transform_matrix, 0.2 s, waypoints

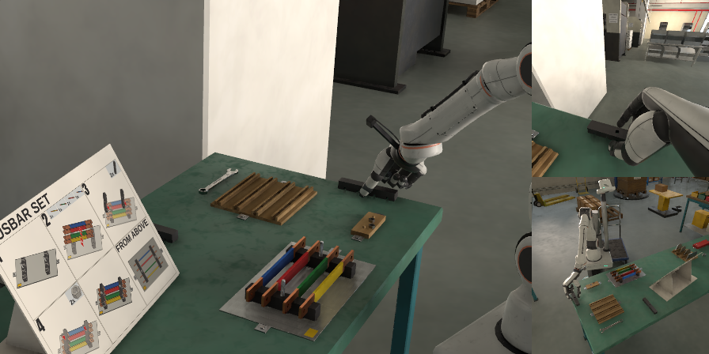R 648 -185 883, 50 14 -85, 32 -95 3, 19, tips 22 37 177, 22 95 178, 9 62 106, -14 57 94, -30 55 84. Base. Camera -545 1387 1772, 64 -65 -41, -70 -72 4
matrix: 0.801 0.321 0.505 0.648 0.288 -0.947 0.144 -0.185 0.524 0.030 -0.851 0.883; gripper: 0.019; thumb: 0.022 0.037 0.177; index: 0.022 0.095 0.178; middle: 0.009 0.062 0.106; ring: -0.014 0.057 0.094; little: -0.030 0.055 0.084
base: 0.000 0.000 0.000

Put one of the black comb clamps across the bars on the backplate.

matrix: 0.802 0.320 0.504 0.647 0.288 -0.947 0.143 -0.185 0.524 0.030 -0.851 0.882; index: 0.021 0.095 0.179; middle: 0.009 0.062 0.105; little: -0.030 0.055 0.085
